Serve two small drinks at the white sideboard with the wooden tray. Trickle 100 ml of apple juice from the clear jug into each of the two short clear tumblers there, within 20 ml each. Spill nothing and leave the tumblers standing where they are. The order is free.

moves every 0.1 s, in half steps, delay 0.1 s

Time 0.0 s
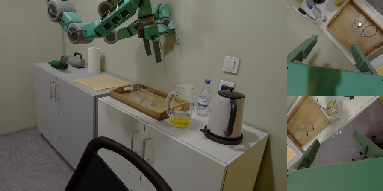C518 R512538496528594518533508406104e424520532 L543535612522587455409535524104e447528639

hold
B500497496
B498489485
B496478469
B494468454
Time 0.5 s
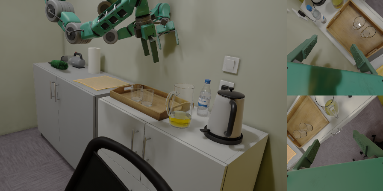C518 R505538490529594517529508405104e417520529 L540535605520587454411535528104e445528636

B492460442
B491454433
B489450427
B489448426
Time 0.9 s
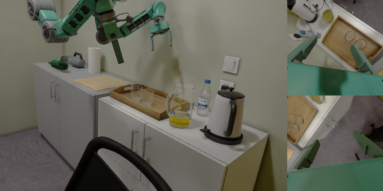C518 R466538468532594511511508401104e388520523 L522535574511587451417535544104e435528623

B489449427
B490454433
B492460441
B494468453
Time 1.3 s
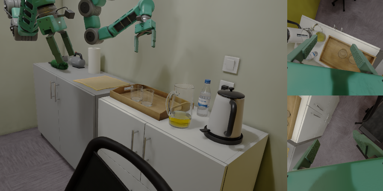C518 R421538453533594505491508401104e356520522 L497536546501587450427535559104e422528610

B496477466
B498488482
hold
hold
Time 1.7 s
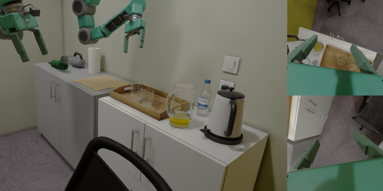C518 R406538450534594503485508401104e345520523 L488536538498587450432535564104e417528607

hold
hold
L500500500500500500480
L505502496503500499500
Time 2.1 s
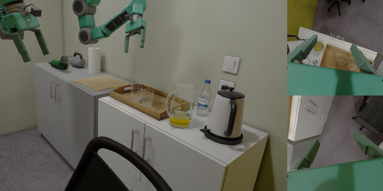C518 R407538450533594503485508401104e346520523 L488535538498587450431535564104e417528607

L509504492505500499500
L517510482510500494500
L527514474516500493500
L538520462522500490500
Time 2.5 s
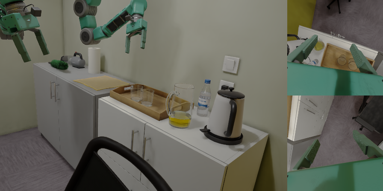C518 R407538450533594503485508401104e346520523 L491537535500590456432533566095e422529606

L549524455528500488500
L557528445531502486500
L563530439535502483500
Re500502500 L566530437536502482500e569476431
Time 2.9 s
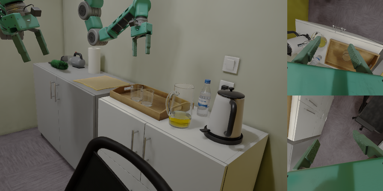C518 R407538450533594502485508401104e346520523 L501542525507596474435524572084e436528597

Re501504498 L568530438538500482500e565470427
L568530438538500482500
L568532438537500484500
L567534435537502484500
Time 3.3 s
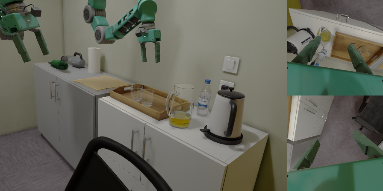C518 R407538450533594502485508401104e346521523 L514548513518598499438512577084e448522582

L567538435537502484500
L563546439531502486500
L553554448522500490500
L538558462513500494500
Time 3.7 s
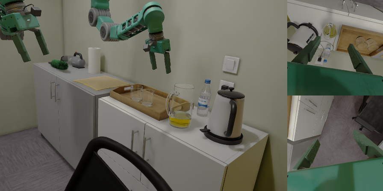C518 R407538450533594502485508401104e346521523 L525556502526595519439501579084e457517566

L525554473
L513542485
L508528493
L505514496
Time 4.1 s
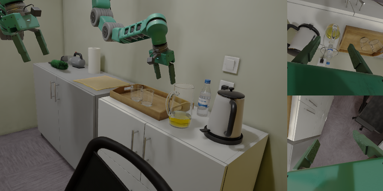C518 R407538450533594503485508401104e346521523 L529564498527594522439499579084e459517562

hold
hold
L502502501
hold
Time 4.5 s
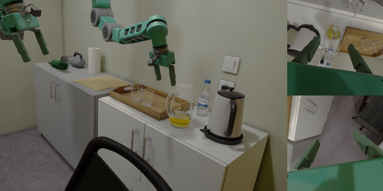C518 R407538450533594503485508401104e346520523 L529565498527594521439500579084e460518562

hold
hold
L500504500500500500466
L500512500
L502528501
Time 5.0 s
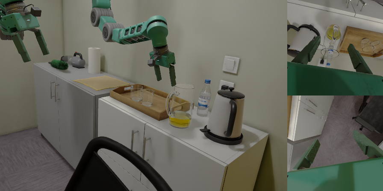C518 R407538450533594503485508401104e346520523 L529566498527594521439500579083e460518562

L503542502
L506558506
L508572507
L511586509
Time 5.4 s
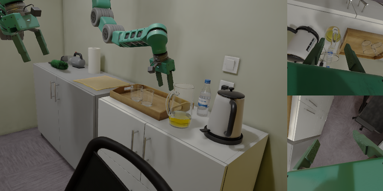C518 R407538450533594503485508401104e346520523 L530576498527594521439500579050e460520563

L516592512
L519588515
L519578515
L518564513
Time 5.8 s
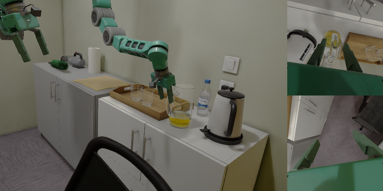C518 R407538450533594503485508401104e346520523 L534593501527594522439499579050e461523563

L515550511
L511534509
L506522506
hold
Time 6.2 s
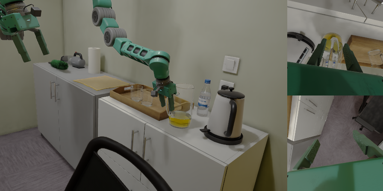C518 R407538450533594503485508401104e346520523 L536601503527594521439500579050e462524563

hold
hold
L500500500500500500460
L500500500500500500460
L500500500500500500460
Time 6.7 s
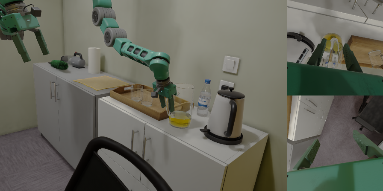C518 R407538450533594503485508401104e346520523 L536601503527594521439500579048e462524563

L500500500500500500460
L500500500500500500460
L500500500500500500467
hold
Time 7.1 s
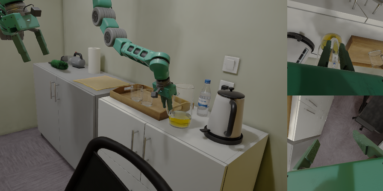C518 R407538450533594503485508401104e346520523 L536601503527594521439500579021e462524563

hold
hold
hold
hold
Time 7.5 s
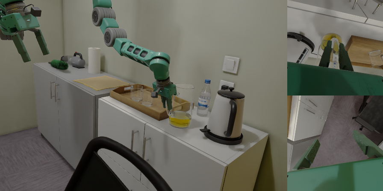C518 R407538450533594503485508401104e346520523 L536601503527594521439500579021e462524563

hold
L500498500499500502500
L502496501498500503500
L505490503494500506500
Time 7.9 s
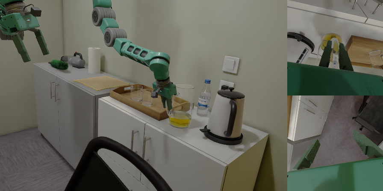C518 R407538450533594503485508401104e346520523 L536601503527594521439500579021e462524563

L509484505491500511500
L514478508489500515500
L515474511487500518500
L518470513485500519500
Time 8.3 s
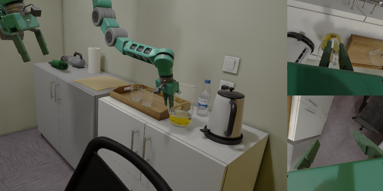C518 R407538450533594503485508401104e346520523 L538597504519597515439499579021e464523565

L521466516484500521500
L522460515484500521500
L520454514486500517500
L518454513490498513500
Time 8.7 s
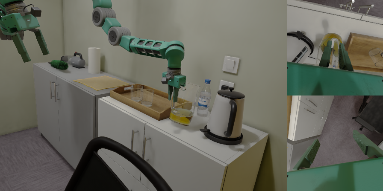C518 R407538450533594503485508401104e346521523 L541591507504600503439500580021e468522568

L520454509494498506500
L519456504498500499500
L513464501499502497500
L506478501
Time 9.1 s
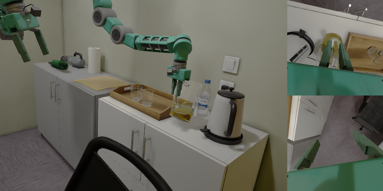C518 R407538450533594503485508401104e346520523 L543585509498600499439500579021e471520569

hold
hold
L505490499504500493500
hold
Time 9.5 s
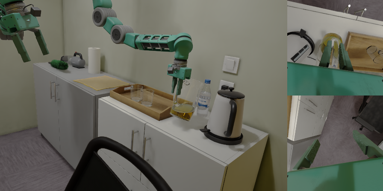C518 R407538450533594503485508401104e346520523 L543585509498600499439500579021e471520569

L504492500506500494500
L504492500506500494500
hold
hold
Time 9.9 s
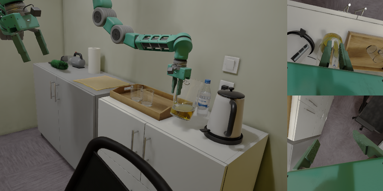C518 R407538450533594503485508401104e346520523 L544584509499600500439499579021e471520569

L503488502
L501482505
L500472512
L499462513505498496500
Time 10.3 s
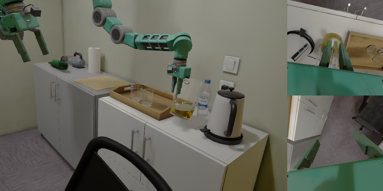C518 R407538450533594503485508401104e346520523 L543583510499600500439499579021e470520569

L499458518505490496500
L502456517503482495500
L506462517501474494500
L510468515503470495500
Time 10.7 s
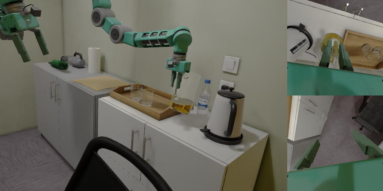C518 R407538450533594503485508401104e346520523 L542576513499600500431499573021e469520571

L513472514502466497500
L515472513502464497500
L518472513500462496500
L519476515499460497500
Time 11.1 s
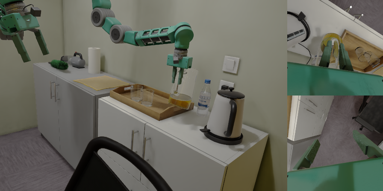C518 R407538450533594503485508401104e346520523 L544572516499600499416499554021e470519572

L521478516499460497500
L522480517499460497500
L521480519501460498500
L521478519498460499500
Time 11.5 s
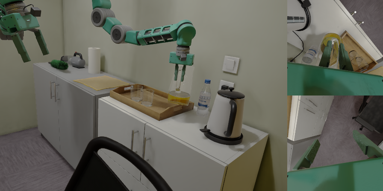C518 R407538450533594503485508401104e346520523 L548570519499600495404500529021e471520574

L521482524500460500500
L522482526500460500500
L521484528501460498500
L521482528499460497500
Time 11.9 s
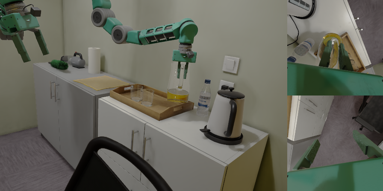C518 R407538450533594503485508401104e346520523 L551567523500600492400500503021e472520576

L520484533499460497500
L519484534498460499500
L520484537498460499500
L518484536498460499500
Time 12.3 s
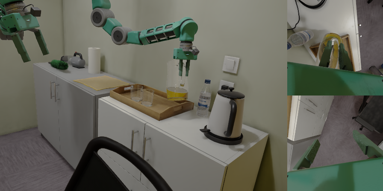C518 R407538450533594503485508401104e346520523 L555566529503599488403500476021e471522579

L517486539498460499500
L516486541498460499500
L514488545499460497500
L514488545499460497500
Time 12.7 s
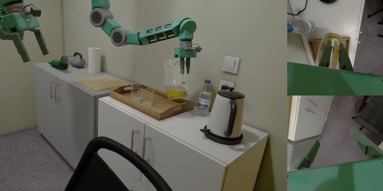C518 R407538450533594503485508401104e346520523 L558564537509599485413500451021e468525583

L511488545499460497500
L508488546498460496500
L506488550497460498500
L505488551498460496500
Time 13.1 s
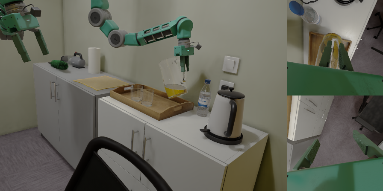C518 R407538450533594503485508401104e346520523 L559563545516597485429501429021e464528587

L504488553499460497500
L501486551500460496500
L500488553499460495500
L497488554499460495500
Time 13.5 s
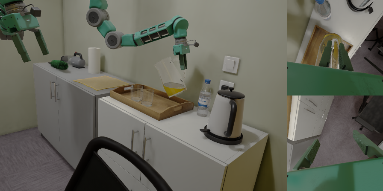C518 R407538450533594503485508401104e346520523 L560562555524596487451501413021e458530590

L494490554499460495500
L492490553500460496500
L491490555500460493500
L489490556500462493500
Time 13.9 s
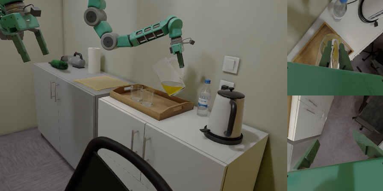C518 R407538450533594503485508401104e346520523 L558561565532594493476501403021e452533593

L486490557500462493500
L483492557501460494500
L481492556501460494500
L481492556501460491500
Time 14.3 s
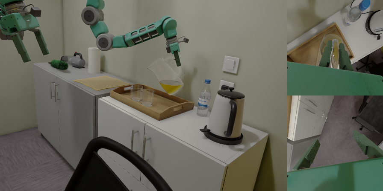C518 R407538450533594503485508401104e346520523 L555561576539592502502502400021e444534595

L479492557501462491500
L475492555502460492500
L472494557504460493500
L473494556503462490500
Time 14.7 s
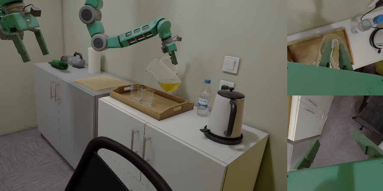C518 R407538450533594503485508401104e346520523 L551561587544589515529502404021e436535597

L473494556504464489500
L469494554506466490500
L469496554506466490500
L468496555506468490500
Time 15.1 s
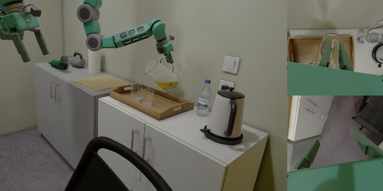C518 R407538450533594503485508401104e346520523 L545561598546584528550501414021e428535599

L465498561508470491500
L461498563508472491500
L460500565510478487500
L461504568510484487500
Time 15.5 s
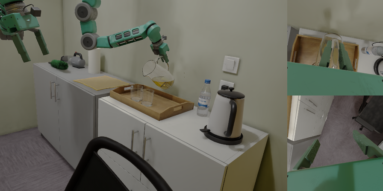C518 R407538450533594503485508401104e346520523 L539562610547578541566500424021e419535601

L462506566510492490500
L465504561509496492500
L471502550509498492500
L477504540507500495500
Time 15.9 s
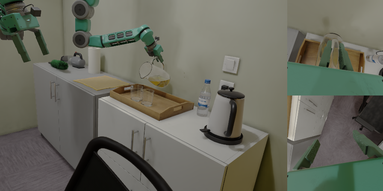C518 R407538450533594503485508401104e346520523 L532564621551572548568501427021e407532600

L488500525505500496500
L494496515
L496494507
L498494503
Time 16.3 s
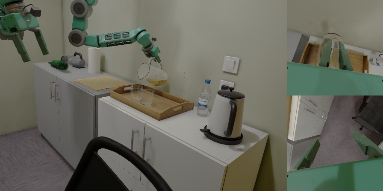C518 R407538450533594503485508401104e346520523 L530565625552570549569501427021e403531599

hold
L503494499499500497500
hold
hold
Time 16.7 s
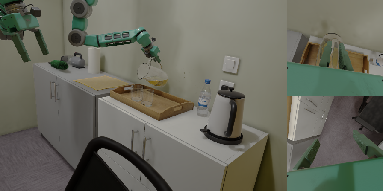C518 R407538450533594503485508401104e346520523 L530565625552570549568500427021e403531599

hold
L500492500
hold
hold
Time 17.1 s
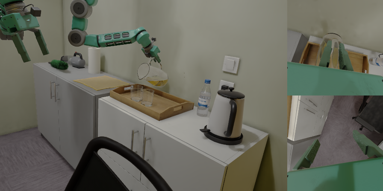C518 R407538450533594503485508401104e346520523 L530565625552570549568500427021e403531599

hold
hold
hold
hold
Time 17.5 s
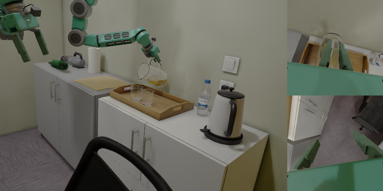C518 R407538450533594503485508401104e346520523 L530565625552570549569500427021e403531599

L501496498
L499498497501500498500
L499498497502500497500
L498498496505500496500
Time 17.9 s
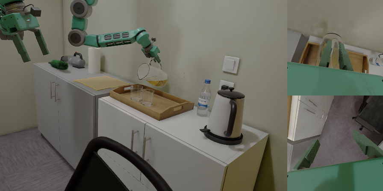C518 R407538450533594503485508401104e346520523 L530565625553569549569499427021e402531599

L498498496
L498496496505500496500
L495496497505500496500
L496494495506500494500
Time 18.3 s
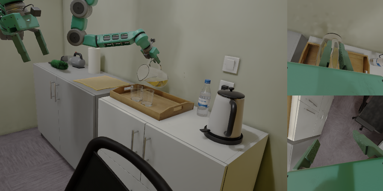C518 R407538450533594503485508401104e346520523 L529566625555566551569500427021e401530601

L494496494506500494500
L497494494507500492500
L494498494507500492500
L495498493507500492500
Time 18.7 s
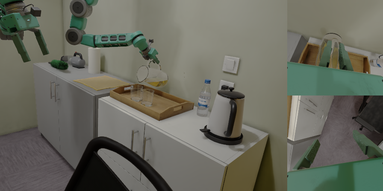C518 R407538450533594503485508401104e346520523 L528566623557562554569500427021e398529603

L494496494506500494500
L495496493506500494500
L494496494507500492500
L494494494507500492500
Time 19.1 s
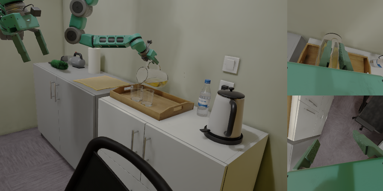C518 R407538450533594503485508401104e346520523 L527567622560558556569499427021e396528605

L494492494506500494500
L498490496505500496500
L499490497505500496500
hold
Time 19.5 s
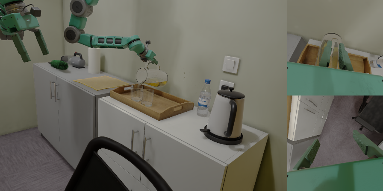C518 R407538450533594503485508401104e346520523 L526566622561554558569500427021e395528607

L499492497
L501492498504500498500
L500492500
L500492500
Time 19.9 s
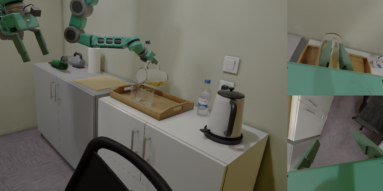C518 R407538450533594503485508401104e346520523 L526566621561553558569500427021e395527608

hold
L501492498502500497500
hold
hold
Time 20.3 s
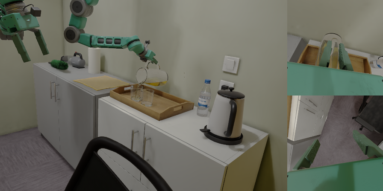C518 R407538450533594503485508401104e346520523 L525566621562553558569500427021e395527608

L500492500
hold
L500492500502500497500
hold
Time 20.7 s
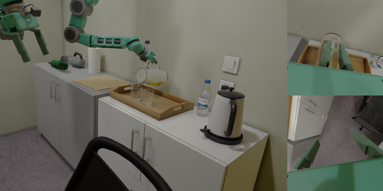C518 R407538450533594503485508401104e346520523 L525565621562553558569500427021e395527608

hold
L501492498
L501492498504500498500
hold
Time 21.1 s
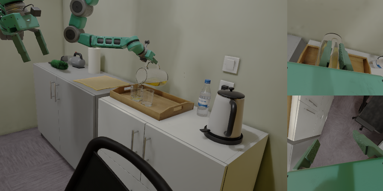C518 R407538450533594503485508401104e346520523 L525565621562552559569500427021e395527608

L500494500
hold
L500492500
hold
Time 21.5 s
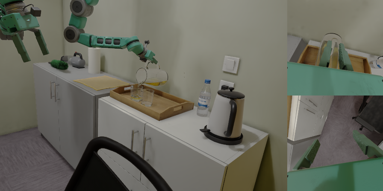C518 R407538450533594503485508401104e346520523 L525565621562552559569500427021e395527609

L501492498502500497500
hold
hold
L500492500
